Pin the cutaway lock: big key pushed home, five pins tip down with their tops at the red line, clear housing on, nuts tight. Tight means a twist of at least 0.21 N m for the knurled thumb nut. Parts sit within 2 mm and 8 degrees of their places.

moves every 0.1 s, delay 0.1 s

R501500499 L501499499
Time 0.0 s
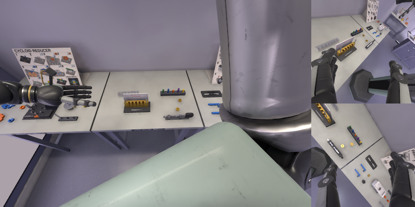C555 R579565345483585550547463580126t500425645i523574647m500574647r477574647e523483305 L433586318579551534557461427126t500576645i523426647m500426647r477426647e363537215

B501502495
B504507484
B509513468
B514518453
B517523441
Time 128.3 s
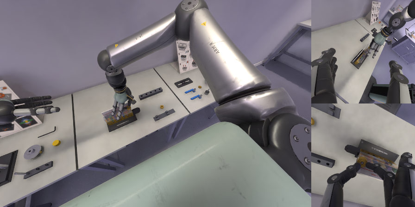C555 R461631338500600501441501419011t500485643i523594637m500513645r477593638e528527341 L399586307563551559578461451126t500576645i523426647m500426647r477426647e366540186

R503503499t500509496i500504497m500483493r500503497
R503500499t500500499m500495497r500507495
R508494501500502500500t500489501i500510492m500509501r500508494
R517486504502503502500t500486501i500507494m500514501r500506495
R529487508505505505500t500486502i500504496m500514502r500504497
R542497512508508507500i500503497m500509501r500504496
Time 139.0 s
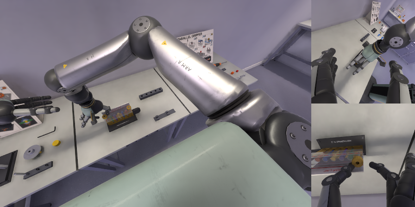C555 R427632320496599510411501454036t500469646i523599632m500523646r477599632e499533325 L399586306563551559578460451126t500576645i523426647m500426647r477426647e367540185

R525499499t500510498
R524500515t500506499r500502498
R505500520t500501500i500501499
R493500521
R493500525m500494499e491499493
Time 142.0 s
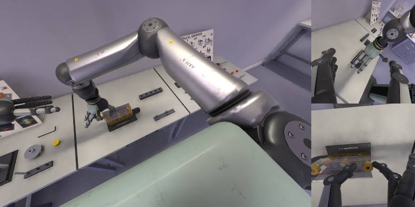C555 R432632323499600499411499454038t500476645i523603629m500531648r477602629e502535330 L399586307563551559578461451126t500576645i523426647m500426647r477426647e366540186

R477500497m500490498
R479498484m500496499
R495498481m500499500
R509499480m500501501
R511499473
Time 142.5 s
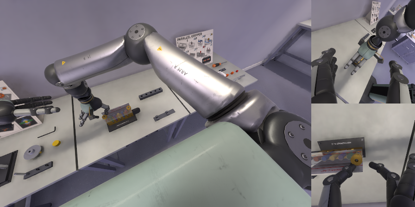C555 R425633323500600501411500455032t500472645i523603629m500522646r477602629e496536324 L399586306563551559578461451126t500576645i523426647m500426647r477426647e367540186

R507499474t500507499m500501500
Rt500509498
Rt500508498
Rt500506498
Rt500506499
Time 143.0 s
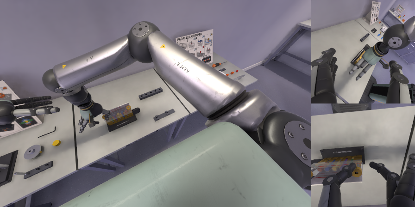C555 R428633315500600500411500454032t500474645i523603629m500523646r477602629e497536325 L399586307563551559578461451126t500576645i523426647m500426647r477426647e366540186

R510499505
R525499513
R524499519
R506499519t500498500
R493499520t500496501
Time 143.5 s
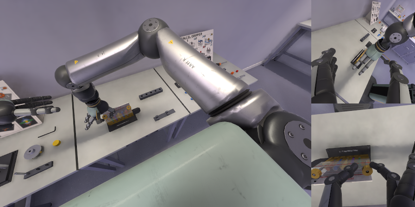C555 R435633319500600500411500454029t500479644i523603629m500525647r477602629e504535330 L399586307563551559578461451126t500576645i523426647m500426647r477426647e367540186

R492500525m500493499
R489501517m500489498
R477500498m500489498e474502478
R479498483m500496500
R495497480m500501500
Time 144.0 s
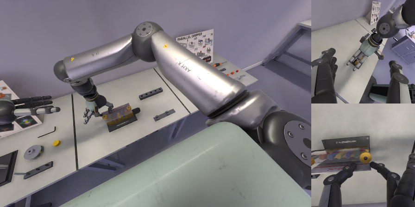C555 R427633325500600499411500454031t500474645i523603629m500523646r477602629e498536325 L399586306563551558578461451126t500576645i523426647m500426647r477426647e366540185

R509499480
R511500474t500503499m500502500
R515499479t500507498
R526499497t500509498
R524500514
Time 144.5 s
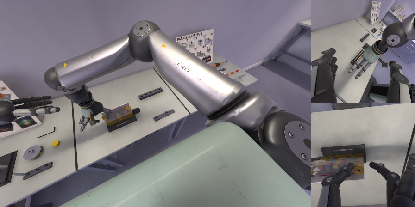C555 R429632316500600500411500454035t500471646i523603629m500523646r477602629e498535325 L399586306563551558578461451126t500576645i523426647m500426647r477426647e366540185

R505500520t500501500
R493500521
R493500525m500495499
R489501516m500490498
R477500498m500490498
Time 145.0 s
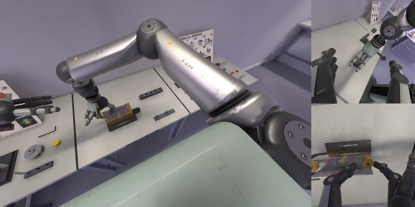C555 R432633326500600500411500454037t500476645i523603629m500531648r477602629e502536329 L399586307563551559578461451126t500576645i523426647m500426647r477426647e367540186

R479499483m500496500
R495498480m500500501
R509499480e503496502
R511499474
R515499479t500507499m500501500
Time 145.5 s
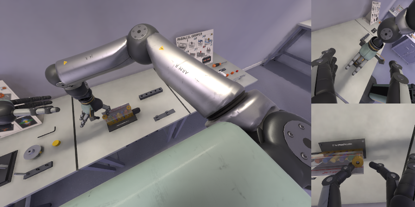C555 R427633321500600501411501454036t500469646i523603629m500523647r477602629e497536324 L399586306563551559578460451126t500576645i523426647m500426647r477426647e367540185

R526499497t500509499
R524499514t500506499
R506499521t500502500
R493500521t500499500
R492500525t500499500m500494499
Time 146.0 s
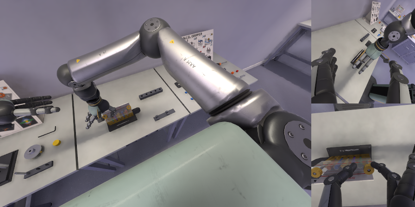C555 R434633320500600499411499454035t500476645i523603629m500529648r477602629e503535330 L399586307563551559578461451126t500576645i523426647m500426647r477426647e366540186

R489500516m500490498
R477499497m500489498
R479499483m500496499
R496498481m500501500
R509499480
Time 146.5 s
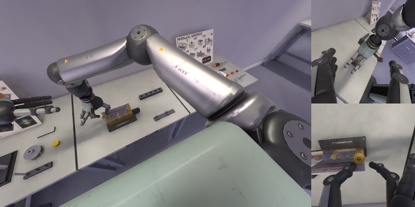C555 R425633323500600500411500454029t500474645i523603629m500521646r477602629e495537323 L399586306563551558578461451126t500576645i523426647m500426647r477426647e366540185

R511499474e503497502
R515499479t500507498
R524499496t500509498
R526499509t500505499
R517499509t500501500
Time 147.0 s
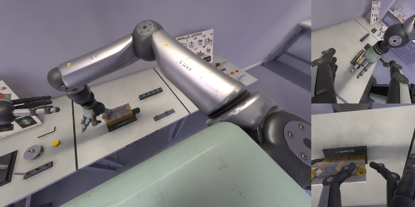C555 R432633317500600500411500454032t500474645i523603629m500524646r477602629e501535328 L399586306563551559578461451126t500576645i523426647m500426647r477426647e367540186

hold
R503500500m500499500
hold
hold
Rm500497500
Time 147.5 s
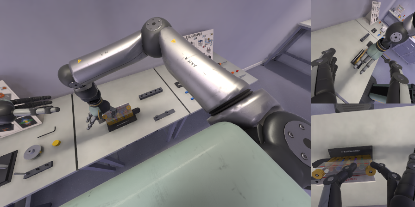C555 R436633319500600500411500454032t500475645i523603629m500525647r477602629e505535331 L399586306563551559578461451126t500576645i523426647m500426647r477426647e367540186

hold
hold
R494500508
R488500517m500497499
R489500525m500496499
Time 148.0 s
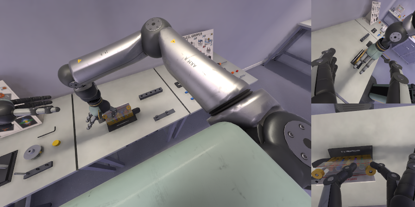C555 R435633319500600499411500454032t500475645i523603629m500525647r477602629e504535331 L399586307563551559578461451126t500576645i523426647m500426647r477426647e366540186

R492501526
R484501510m500488497
R475499489m500491498
R485497480m500499500
R503498480m500502501e498497498
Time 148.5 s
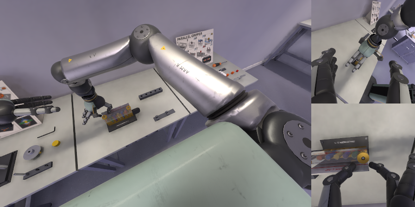C555 R426633324500600499411500455029t500474645i523603629m500521646r477602629e496537324 L399586306563551558578461451126t500576645i523426647m500426647r477426647e366540185

R511499478m500504501e504496503
R512499474
R520498488t500508498
R528499507t500508498
R515499518t500503499
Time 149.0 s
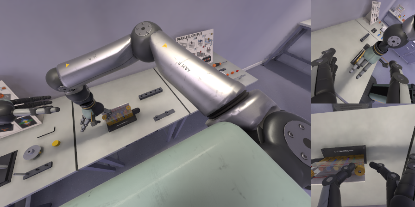C555 R431633316500600500411500454033t500473645i523603629m500523646r477602629e500536327 L399586306563551559578461451126t500576645i523426647m500426647r477426647e366540186

R497500521
R491500524t500499501
R492500523m500491499
R484500507m500488498
R474499489
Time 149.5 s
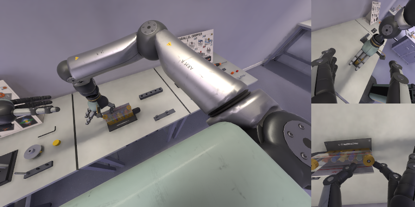C555 R432633327500600500411500454035t500475645i523603629m500528647r477602629e502536329 L399586307563551559578460451126t500576645i523426647m500426647r477426647e367540186

R486498481m500498500
R503499480m500501500e498498498
R511499478m500502500e504496503
R512499474t500504499m500502500
R520499488t500508498
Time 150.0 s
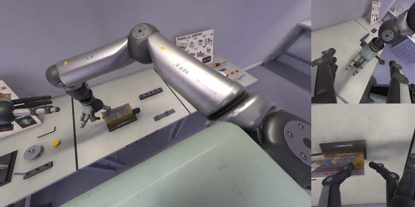C555 R428633319500600501411501455036t500469646i523603629m500522646r477602629e498536324 L399586306563551559578460451126t500576645i523426647m500426647r477426647e367540185

R528499506t500508498
R515499518t500503499
R497500521t500501500
R491500524t500499501
R492500524m500491499
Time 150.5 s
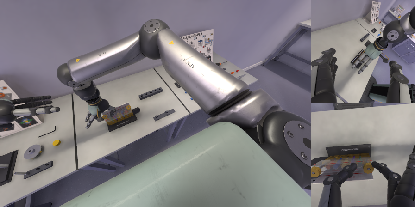C555 R433633321499600499411499454037t500476644i523603629m500531648r477602629e503536330 L399586307563551559578461451126t500576645i523426647m500426647r477426647e366540186

R484500507t500499500m500489498
R475499488
R485498481m500499500
R503499480e498498498
R511499478e504496503
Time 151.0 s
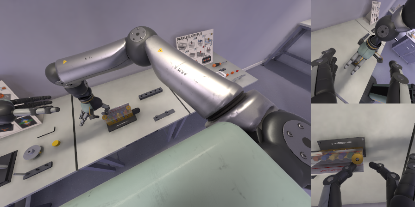C555 R425633323500600500411500455031t500474645i523603629m500522646r477602629e496538324 L399586306563551559578461451126t500576645i523426647m500426647r477426647e367540186

R513499473t500504499m500501500
R521498487t500508499
R529499505t500508499
R523500510t500503500
R510500505
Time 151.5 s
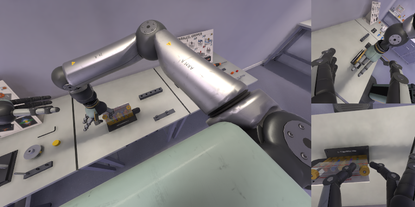C555 R434633318500600501411500454031t500475645i523603629m500523647r477602629e503536330 L399586306563551559578461451126t500576645i523426647m500426647r477426647e367540186

Rt500499500
R501499500
R501499500500499500500
R499498502500494500500m500499500
R496497503500488500500m500499500
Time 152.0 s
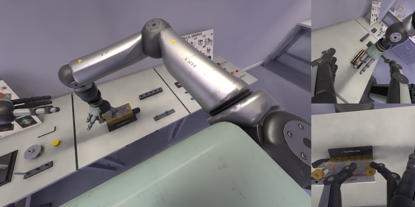C555 R436633319500600500411500454031t500475645i523603629m500524647r477602629e505536331 L399586307563551559578461451126t500576645i523426647m500426647r477426647e367540186

R493497503500485500500
R492497504501485501500m500499500
R492497504501486501500
R493497503500486500500
R494497503500486500500
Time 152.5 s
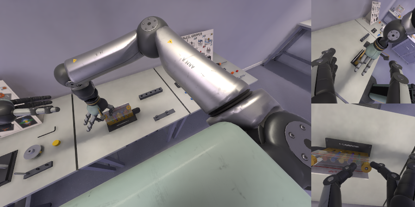C555 R433632320500600500426500433032t500475645i523603629m500525647r477602629e502534329 L399586307563551559578461451126t500576645i523426647m500426647r477426647e367540186

R496497502500487500500m500497499
R498498501500491500500
hold
R500499499500499501500
Rm500500501
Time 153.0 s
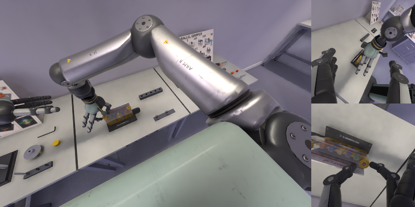C555 R430631322501600500440500420030t500475645i523603629m500523646r477602629e500533326 L399586307563551559578461451126t500576645i523426647m500426647r477426647e367540186

Rm500501500
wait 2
Rt500504500m500496500
Rt500505500
Rt500505500m500496500
R502499500t500505500m500500501
